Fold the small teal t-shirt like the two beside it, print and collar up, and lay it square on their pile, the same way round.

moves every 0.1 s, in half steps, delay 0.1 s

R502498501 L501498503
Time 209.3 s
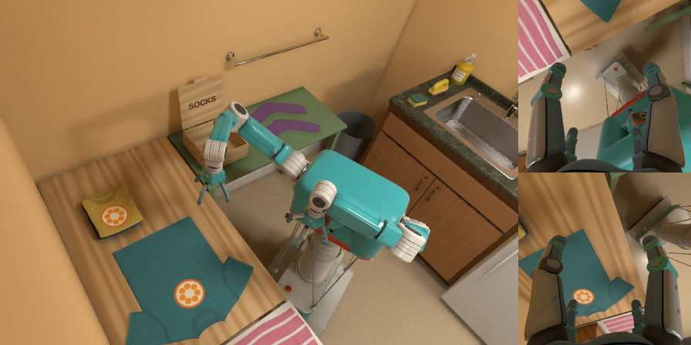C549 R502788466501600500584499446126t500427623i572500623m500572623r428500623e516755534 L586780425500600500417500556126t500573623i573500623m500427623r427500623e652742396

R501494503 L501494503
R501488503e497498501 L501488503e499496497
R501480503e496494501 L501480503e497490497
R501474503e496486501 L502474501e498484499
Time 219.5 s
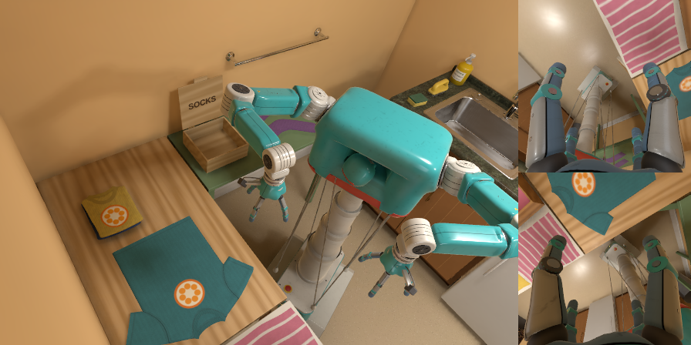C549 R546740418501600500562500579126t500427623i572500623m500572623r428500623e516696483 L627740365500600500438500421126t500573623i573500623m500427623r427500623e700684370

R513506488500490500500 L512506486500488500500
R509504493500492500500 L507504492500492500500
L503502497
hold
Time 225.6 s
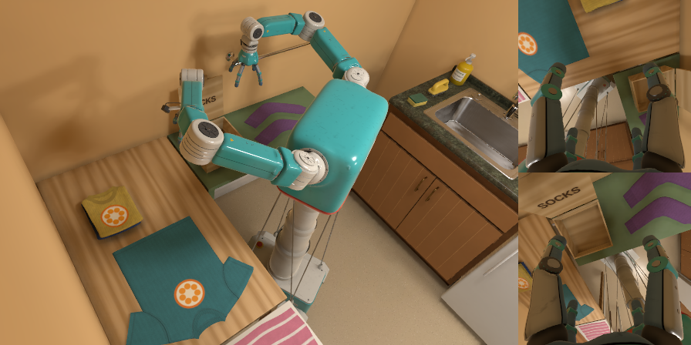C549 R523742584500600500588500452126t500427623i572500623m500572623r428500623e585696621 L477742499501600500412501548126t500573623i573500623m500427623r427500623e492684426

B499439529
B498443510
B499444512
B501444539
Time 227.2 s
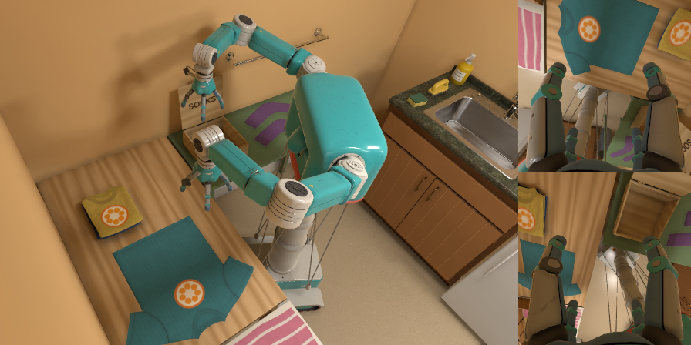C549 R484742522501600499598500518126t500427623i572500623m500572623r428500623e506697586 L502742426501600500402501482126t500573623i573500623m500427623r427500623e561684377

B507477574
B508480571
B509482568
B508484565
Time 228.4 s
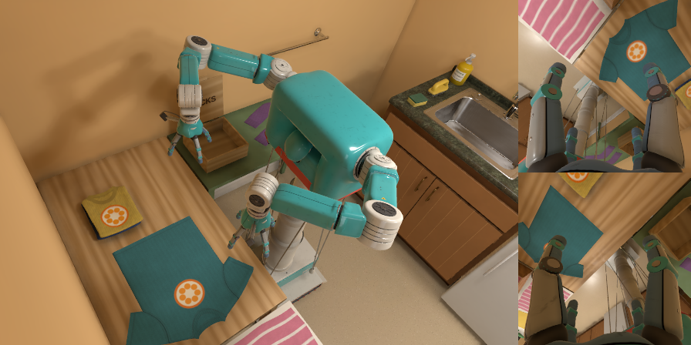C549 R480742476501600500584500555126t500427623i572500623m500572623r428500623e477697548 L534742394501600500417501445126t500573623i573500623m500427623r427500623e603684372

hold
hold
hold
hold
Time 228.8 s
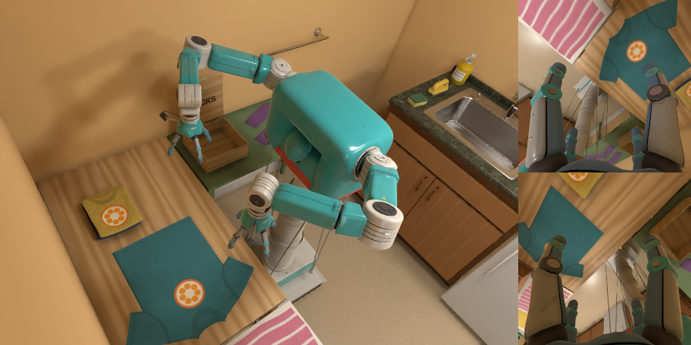C549 R480741475501600500584500555126t500427623i572500623m500572623r428500623e477697548 L533742394501600501416501445126t500573623i573500623m500427623r427500623e603684372

hold
B504500501
B516500504
B531500508
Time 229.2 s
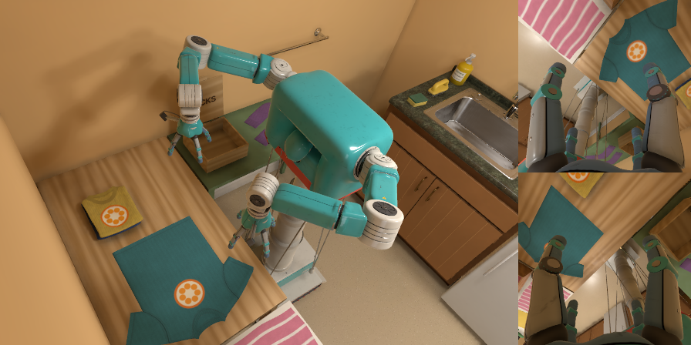C549 R479741475500600500583500555126t500427623i572500623m500572623r428500623e474697546 L533742394500600500416500445126t500573623i573500623m500427623r427500623e600684371

B543501514
B549502520
B548502522
B541503517
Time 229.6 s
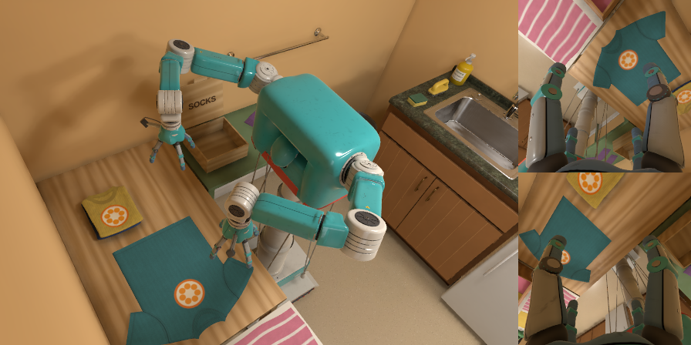C549 R462742461501600500582499557126t500427623i572500623m500572623r428500623e456697531 L518742381501600501418501443126t500573623i573500623m500427623r427500623e587684360

B528504509
hold
hold
hold
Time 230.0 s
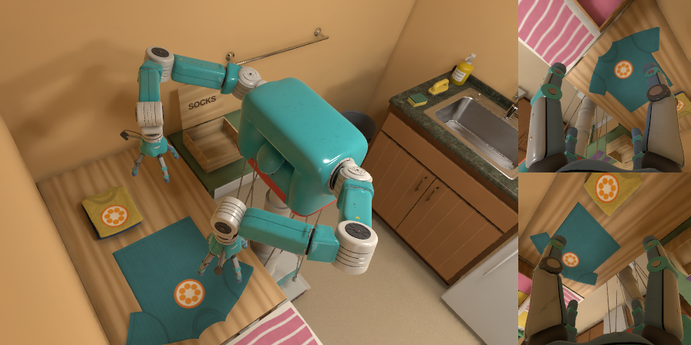C549 R455742452501600500580499559126t500427623i572500623m500572623r428500623e449697525 L513742374501600501419501441126t500573623i573500623m500427623r427500623e585684356

hold
hold
hold
hold
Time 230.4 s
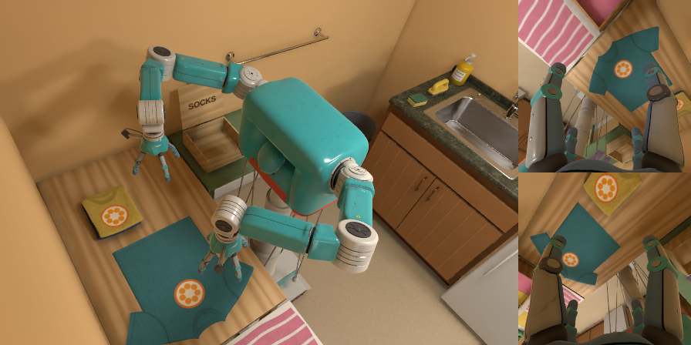C549 R455742453501600500581499559126t500427623i572500623m500572623r428500623e449697525 L513742374501600501419501441126t500573623i573500623m500427623r427500623e584684356

hold
hold
hold
R500500500 B500500500
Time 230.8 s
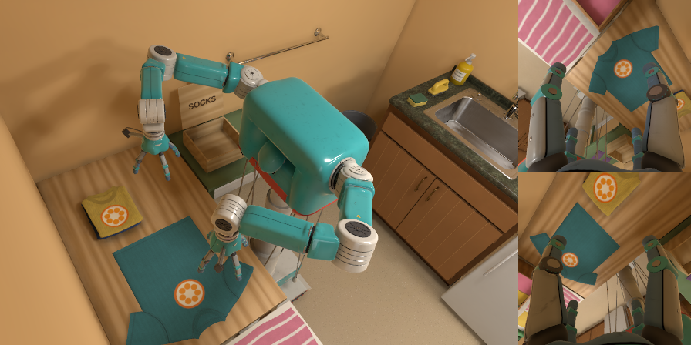C549 R456741454501600500581500559126t500427623i572500623m500572623r428500623e450697525 L513742375500600501419501441126t500573623i573500623m500427623r427500623e584684356

R502508502e498516500 L502506502e500524494
R504522502e498536498 L504522502e498550490
R502536502e496552498 L502538502e498566490
R500546500e496558500 L500548500e496572490
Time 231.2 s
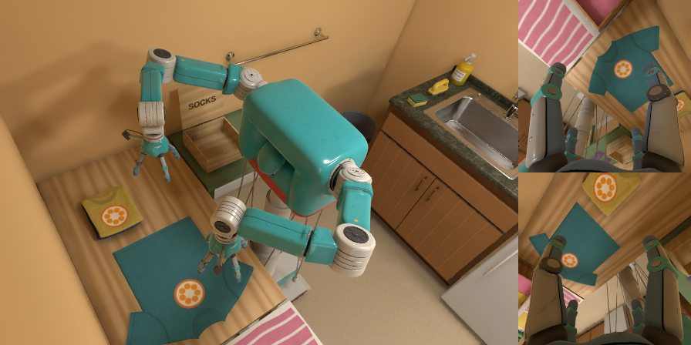C549 R456745454501600500581500559126t500427623i572500623m500572623r428500623e449704525 L514746375500600501419501441126t500573623i573500623m500427623r427500623e583693355

R500548502e496556500 L502550502e496570490
R502540502e498548500 L502540502e498558494
R502538502e498546498 L502536502e498556496
R502538502e498550498 L502538502e496560494
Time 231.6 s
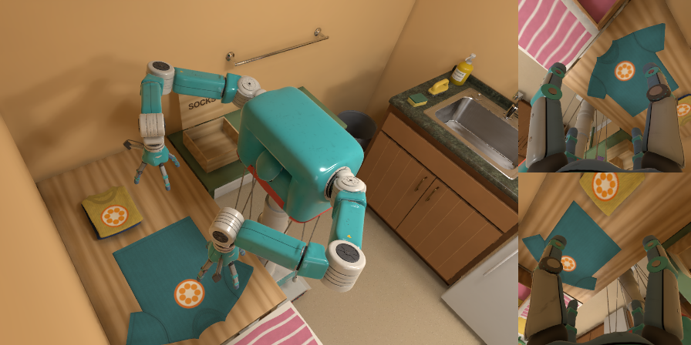C549 R456756454501600500581500559126t500427623i572500623m500572623r428500623e448715525 L513757375501600501419501441126t500573623i573500623m500427623r427500623e583707353

R500536500e498548498 L502536502e496558494
R500528500e498542498 L502528500e496552496
R502514502e500532498 L502516500e496544498
Re500516498 Le498526498
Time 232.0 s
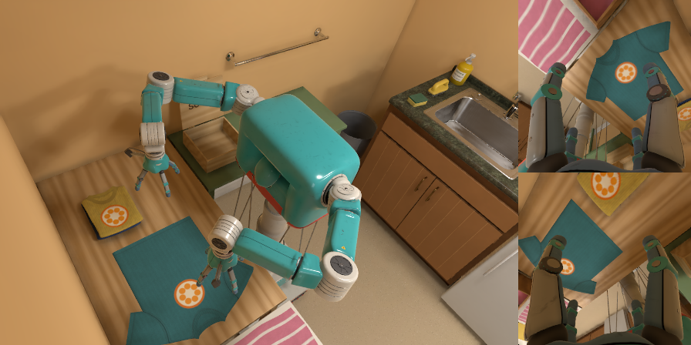C549 R456764453501600500581500559126t500427623i572500623m500572623r428500623e448724524 L513764375501600501419501441126t500573623i573500623m500427623r427500623e582719352

hold
L502496502
hold
hold
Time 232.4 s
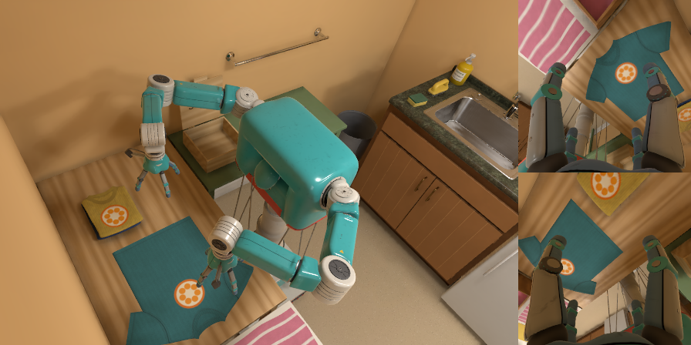C549 R456764454501600500581500559126t500427623i572500623m500572623r428500623e448725524 L513764375500600501419501441126t500573623i573500623m500427623r427500623e582720352

E509492
E532469
E564439
E590413
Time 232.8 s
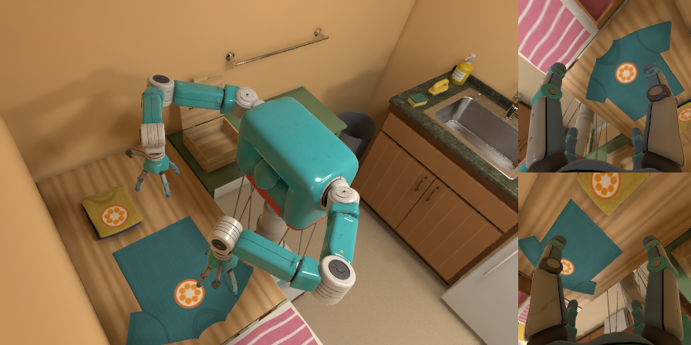C549 R456764454501600500581500559126t500427623i572500623m500572623r428500623e448725524 L513764375501600501419501441126t500573623i573500623m500427623r427500623e582720352

E601403
E590413
E561441
hold
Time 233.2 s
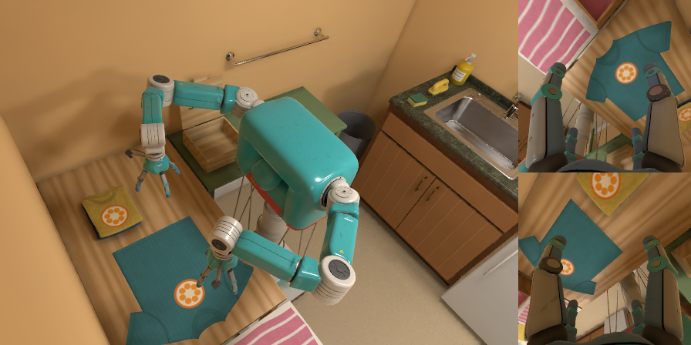C549 R456764453501600500581500559126t500427623i572500623m500572623r428500623e448725524 L513764375501600501419501441126t500573623i573500623m500427623r427500623e582720352

hold
hold
hold
hold
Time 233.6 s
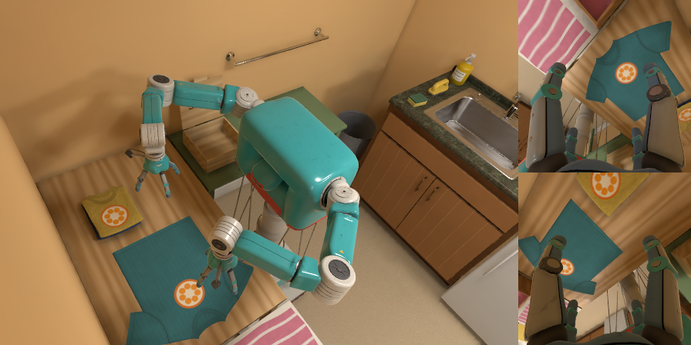C549 R456764453501600500581500559126t500427623i572500623m500572623r428500623e448725524 L513764375501600501419501441126t500573623i573500623m500427623r427500623e582720352

hold
hold
Li503500499r497500499
Li510500495r490500495
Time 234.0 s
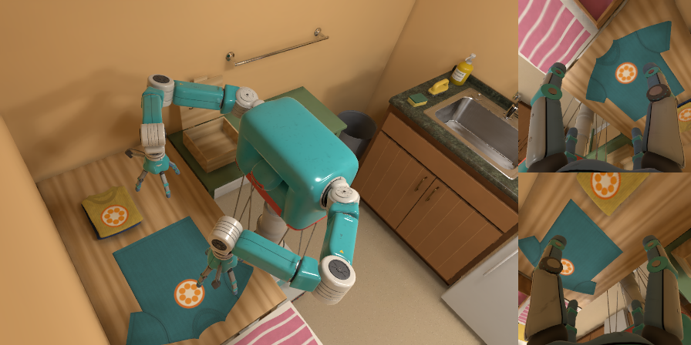C549 R456764453501600500581500559126t500427623i572500623m500572623r428500623e448725524 L513764375501600501419501441126t500573623i573500623m500427623r427500623e582720352

Li515500492r485500492
Li514500492r486500492
Li511500493r489500493
Li510500493r490500493
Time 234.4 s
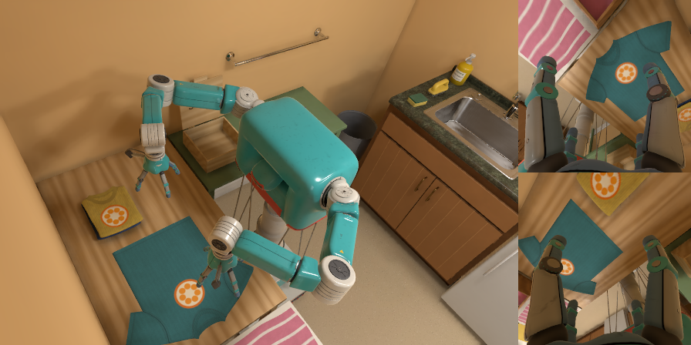C549 R456764453501600500581500559126t500427623i572500623m500572623r428500623e448725524 L513764375501600501419501441126t500573623i587500616m500427623r413500616e582720352

Li508500494r492500494
hold
hold
Ri503500499r497500499
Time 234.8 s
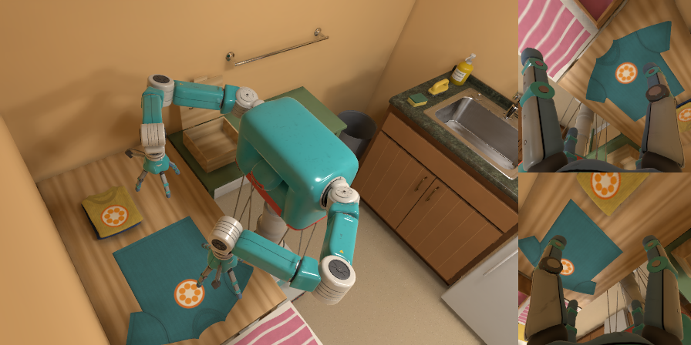C549 R456764453501600500581500559126t500427623i572500623m500572623r428500623e448725524 L513764375501600501419501441126t500573623i596500609m500427623r404500609e582720352

Ri510500495r490500495
Ri512500494r488500494
Ri518500489r482500489
Ri516500489r484500489
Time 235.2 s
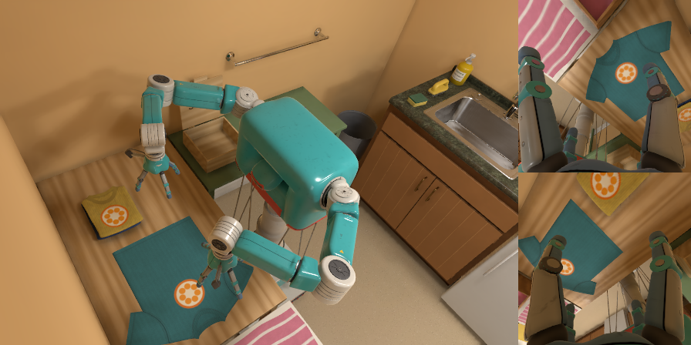C549 R456764453501600500581500559126t500427623i584500617m500572623r416500617e448725524 L513764375501600501419501441126t500573623i596500609m500427623r404500609e582720352

Ri510500492r490500492
Ri506500495r494500495
hold
Rt500495497i497500502m500499499r497500497
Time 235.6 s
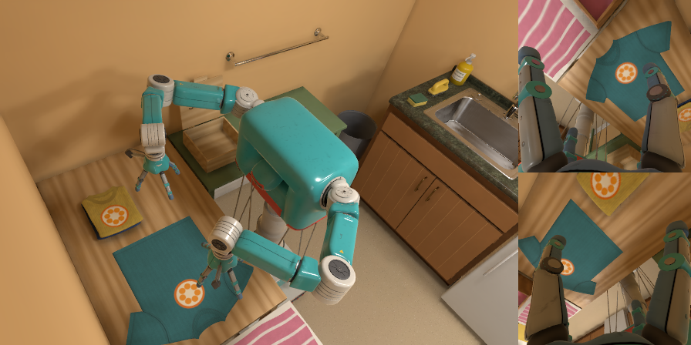C549 R456764453501600500581500559126t500427623i596500609m500572623r404500609e448725524 L513764375501600501419501441126t500573623i596500609m500427623r404500609e582720352

Rt500501499i488500509m500494501
Rt500511503i487500509m500483504
Rt500521506i485500509m500483504
Rt500520505i484500508m500483503
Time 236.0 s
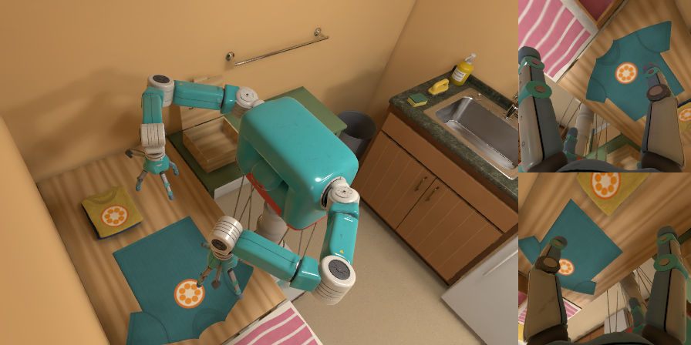C549 R456764453501600500581500559111t500436625i583500618m500560626r403500608e448725524 L513764375501600501419501441126t500573623i596500609m500427623r404500609e582720352

Rt500514502i484500507m500487501
Rt500509500i484500506m500490500
Rt500507499i483500505m500492499
Rt500508499i483500504m500493499
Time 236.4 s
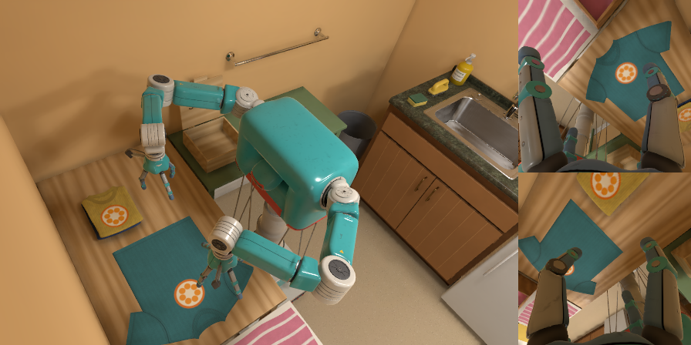C549 R456764453501600500581500559081t500452627i565500626m500546627r403500607e448725524 L513764375501600501419501441126t500573623i596500609m500427623r404500609e582720352

Rt500509498i483500503m500494499
Rt500511497i486500501m500494499
Rt500508497i489500500m500495498
Ri492500499m500495498
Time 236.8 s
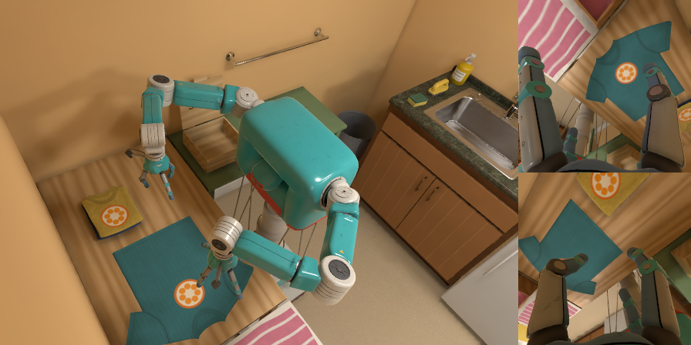C549 R456764453501600500581500559062t500463624i547500628m500539625r403500607e448725524 L513764375501600501419501441126t500573623i596500609m500427623r404500609e582720352

R502498501i493500499m500496498 Lt500497500m500503500
R498504499i494500499 L498502499t500489500m500511500
R495510497i494500498 L493510496t500488500m500512500
R489518491i495500498 L488518492t500489500m500511500
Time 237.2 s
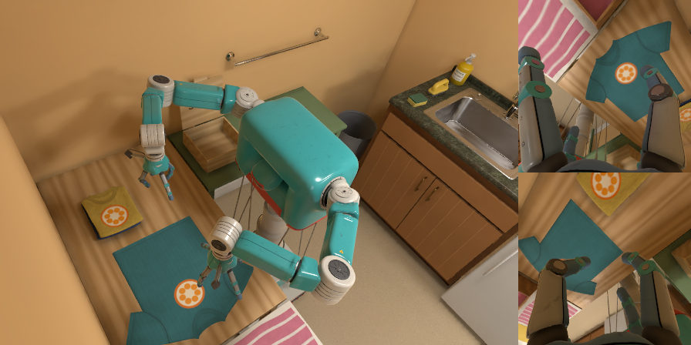C549 R455765453501600500581500559057t500465623i539500627m500535623r403500607e448725524 L513766374500600501419501441113t500563624i596500609m500437624r404500609e581721352

R485526486i495500498 L483526489t500493500m500511500
R480536482i495500498 L478536483t500494500m500511500
R477544480i496500498 L474542481t500495500m500511500
R474552478 L470550480t500495500m500511500
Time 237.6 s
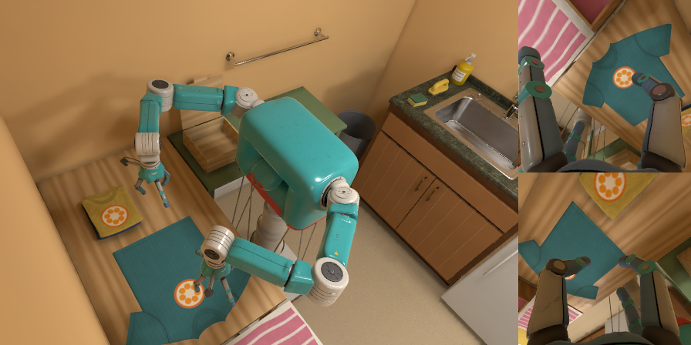C549 R450773449501600500581499559057t500465623i533500624m500535623r403500607e448730521 L507774371501600501419501441092t500555624i596500609m500449623r404500609e578725352

R472558477i498500499 L468556479t500494500m500511500
R472562477500502500500 L471560479499500502500t500492500m500511500
R474562478 L471560479t500492500m500511500
R475562479 L473562480t500492500m500505500
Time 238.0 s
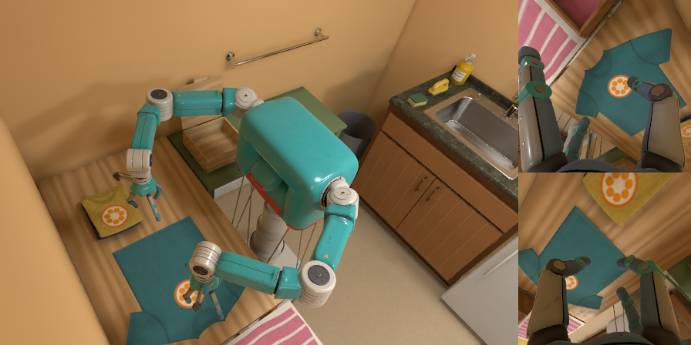C549 R444787444501600500581499559057t500465623i532500623m500535623r403500607e449737516 L500787366500600501419501441072t500547624i596500609m500461624r404500609e572732354

R477562480 L473562483t500493500m500505500
R476564482 L475562484m500503499
R478564483 L478564483t500491498i498500502m500516496r502500502
R481566485 L479564484t500495500i500500499m500501500r500500499
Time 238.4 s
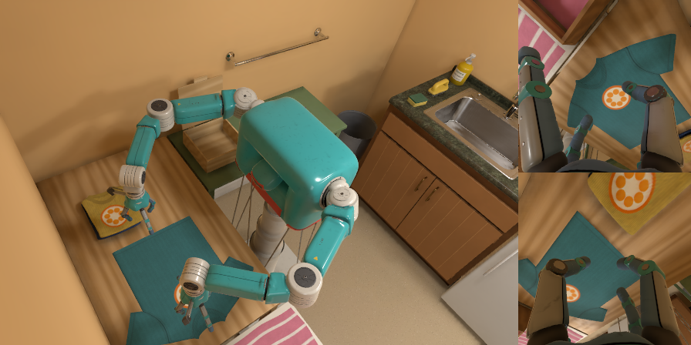C549 R438802439501600500581499559057t500465623i532500623m500535623r403500607e450745511 L494802362500600501419501441057t500539623i596500609m500468623r404500609e567740356

R483564486 L480564487t500496499i500500499m500504499r500500499
R483566486 L483564486497500501500t500499500m500493501
R484568487 L484566487t500499500
R486564488 L485562490i502500498m500496501r498500498
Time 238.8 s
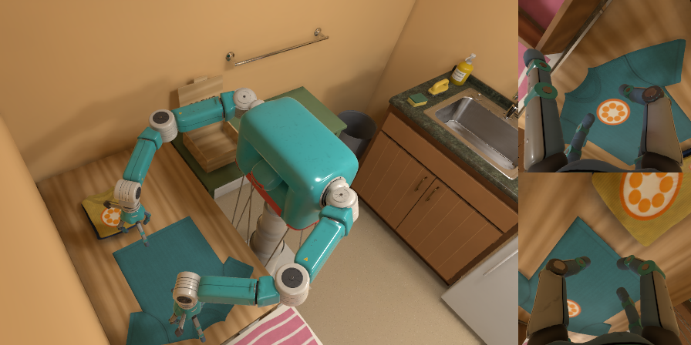C549 R434817436500600500581500559057t500465623i532500623m500535623r403500607e454753505 L490817358500600500419500441053t500535623i593500611m500468622r407500611e561749361

R488558492 L487556491i502500498r498500498
R492550495 L491548492i502500498r498500498
R493540496 L494540494i502500498r498500498
R496530495500500500500 L495530497i502500498r498500498
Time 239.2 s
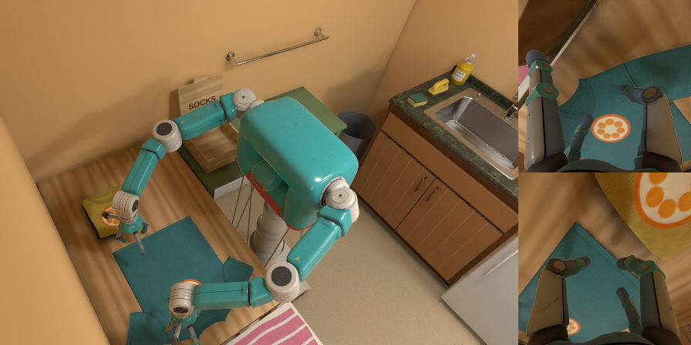C549 R431829434500600500581500559057t500465623i532500623m500535623r403500607e458759500 L487829357500600500419500441055t500534623i592500612m500466623r408500612e557756365

R498520499 L498520499i502500498r498500498
R500510500 L500508500
hold
R502496501
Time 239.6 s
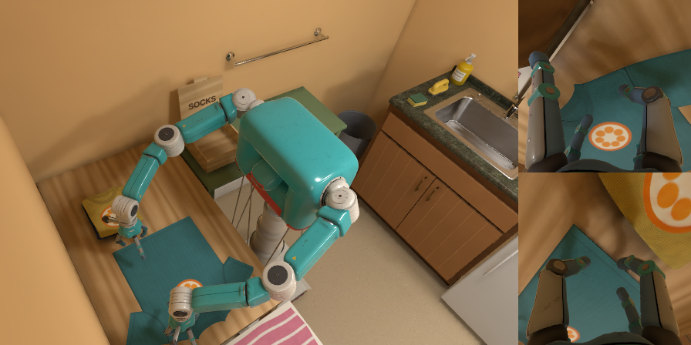C549 R431832434500600500581500559057t500465623i532500623m500535623r403500607e459761498 L487832356500600500419500441055t500534623i590500614m500466623r410500614e556758367

hold
hold
hold
hold
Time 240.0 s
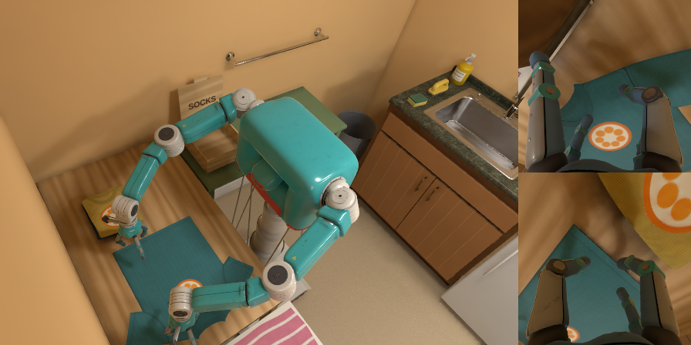C549 R431832434500600500581500559057t500465623i532500623m500535623r403500607e459761498 L487832356500600500419500441055t500534623i590500614m500466623r410500614e556758367

R501496498
hold
hold
hold
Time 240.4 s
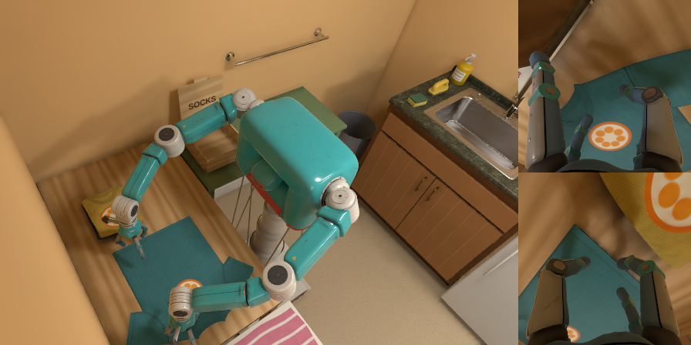C549 R431832434500600500581500559057t500465623i532500623m500535623r403500607e460760498 L487832356500600500419500441055t500534623i590500614m500466623r410500614e556758367

R501500503 L500502500
R502504501 L500506500
R500512500 L502512501
R500516500 L503514502
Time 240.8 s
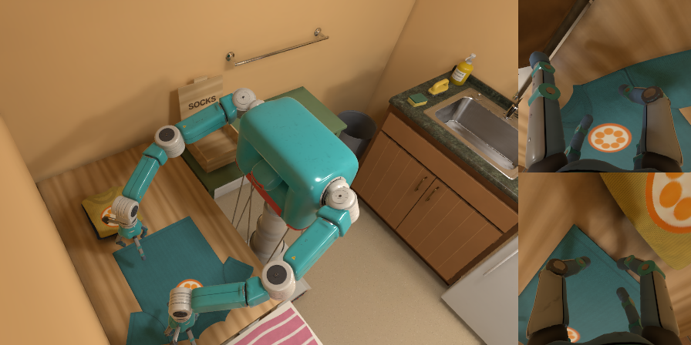C549 R430834434500600500581500559057t500465623i532500623m500535623r403500607e460761497 L487834356500600500419500441055t500534623i590500614m500466623r410500614e555759368

R503518499 L503518502
R503520499 L502518501
R500520500 L502518501
R500520500 L502518501
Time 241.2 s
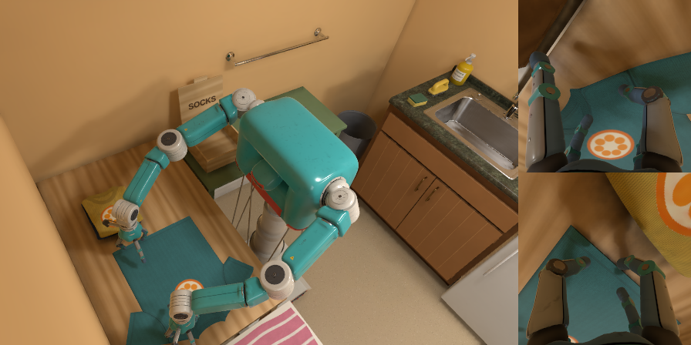C549 R430839433500600500581500559057t500465623i532500623m500535623r403500607e463764495 L487839356500600500419500441055t500534623i590500614m500466623r410500614e555761369

R502518501500502500500 L502518501
R503516499 L502518501
R501512498500500500500 L501512503
R500508500 L502506501
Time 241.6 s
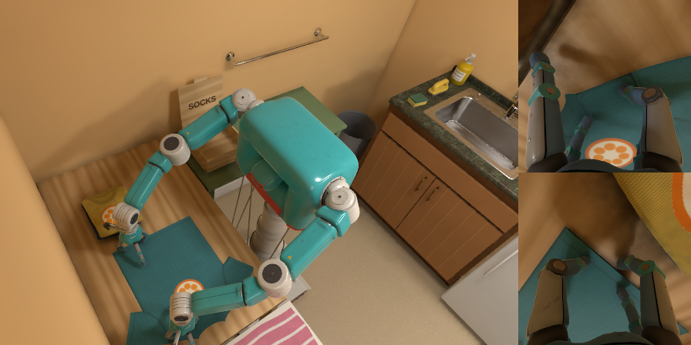C549 R430843433500600500581500558056t500465623i532500623m500535623r403500607e466766492 L487843356500600500419500441055t500534623i590500614m500466623r410500614e554764371

R502502501 L502502501
hold
hold
hold
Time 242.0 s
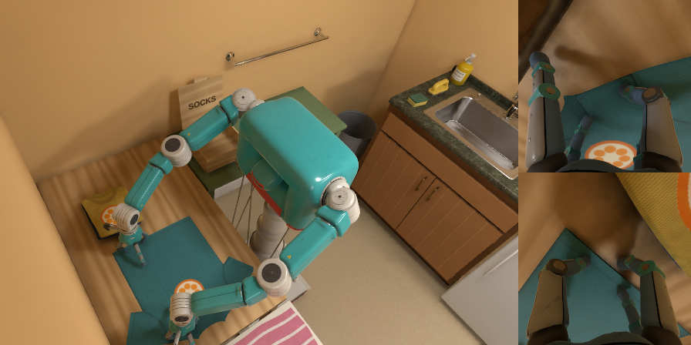C549 R430843433500600500581500558056t500466623i532500623m500536623r403500607e466766491 L487843356500600500419500441055t500534623i590500614m500466623r410500614e553764372

Lm500499500
hold
Lt500496500i506500495m500504500r494500495
hold
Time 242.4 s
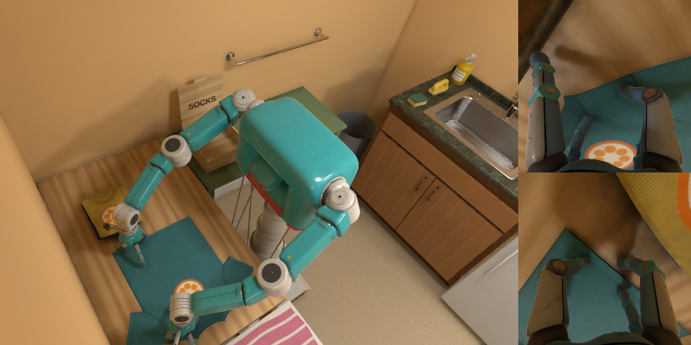C549 R430843433500600500581500558056t500466623i532500623m500536623r403500607e466766491 L487843356500600500419500441054t500534623i591500613m500466623r409500613e553764372

L502500501t500496500i506500495m500505500
Lt500496500m500505500
Lt500496500m500505500r498500498
L500500500t500496500
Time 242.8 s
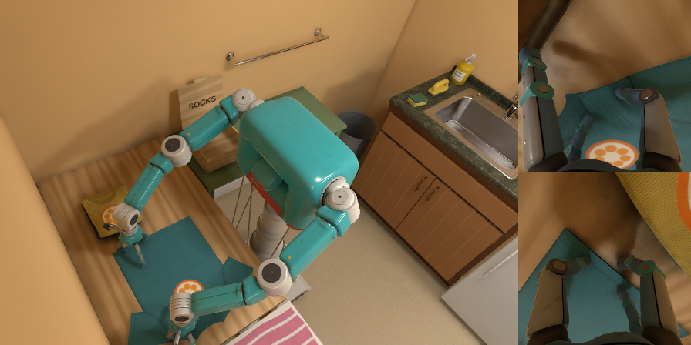C549 R430843433500600500581500558056t500466623i532500623m500536623r403500607e466766491 L487843357500600500419500441044t500529623i596500609m500471623r405500609e554764372

Lt500496500m500505500
Lt500496500
Lt500496500m500504500
Lt500496500m500504500
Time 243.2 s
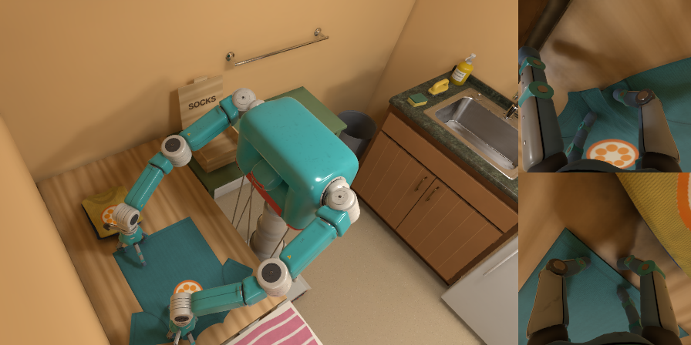C549 R430843433500600500581500558056t500466623i532500623m500536623r403500607e466766491 L487843356500600500419500441036t500524623i596500609m500475623r406500610e553764372

Lt500496500m500504500
Rt500503500m500498500 Lt500496500m500504500
Rt500511500m500490500 Lt500496500m500504500
Lt500496500m500504500
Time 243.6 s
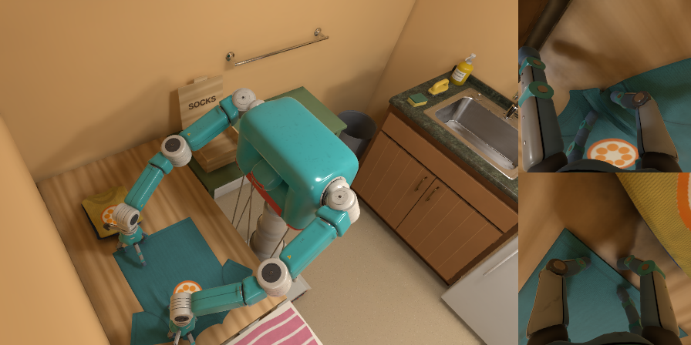C549 R430843433500600500581500558052t500469623i532500623m500534623r403500607e466766491 L487843356500600500419500441027t500519623i596500609m500479623r406500610e553764372

Rm500490500 Lt500496500m500504500
Rm500493500 Lt500496500m500504500
Lt500496500m500504500
Lt500496500m500504500
